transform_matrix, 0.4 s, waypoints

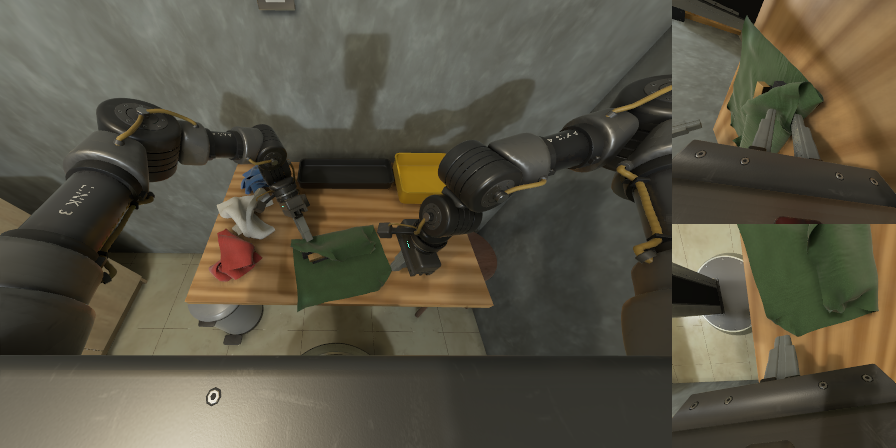R 357 -147 91, 0 21 -98, 99 15 4, 0. L 477 86 34, -59 -39 -71, 60 39 -70, 24. Base. Head 0 55. Camera 122 0 602, 57 0 -82, 0 -100 0
right matrix: -0.157 0.988 0.003 0.357 0.965 0.153 0.212 -0.147 0.209 0.036 -0.977 0.091; gripper: 0.000
left matrix: -0.549 0.596 -0.586 0.477 0.836 0.387 -0.389 0.086 -0.005 -0.703 -0.711 0.034; gripper: 0.024
base: 0.000 0.000 0.000
head: 0.001 0.961

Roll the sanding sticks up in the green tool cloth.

right matrix: -0.158 0.988 0.003 0.357 0.965 0.153 0.212 -0.147 0.209 0.036 -0.977 0.091
left matrix: -0.549 0.593 -0.589 0.479 0.836 0.387 -0.389 0.088 -0.003 -0.706 -0.708 0.031; gripper: 0.000
